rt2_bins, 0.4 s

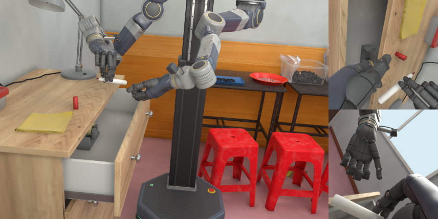R 485 -318 1070, 38 10 -92, 69 63 36, 12, tips 15 26 124, 24 52 126, 7 53 125, -10 43 56, -22 42 51. L 503 -211 1091, -63 -75 23, -19 43 88, 0, tips 65 -96 80, 23 -80 105, 5 -84 111, -13 -78 106, -32 -69 91. Camera 1514 -71 1371, -93 -4 -36, -7 100 6

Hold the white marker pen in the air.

0 154 171 139 121 90 164 255 128 129 128 128 127 127 128 127 127 128 128 128 128 128 128 130 124 107 137 125 123 255 128 128 128 128 128 128 128 128 128 128 128 128 128 128 128
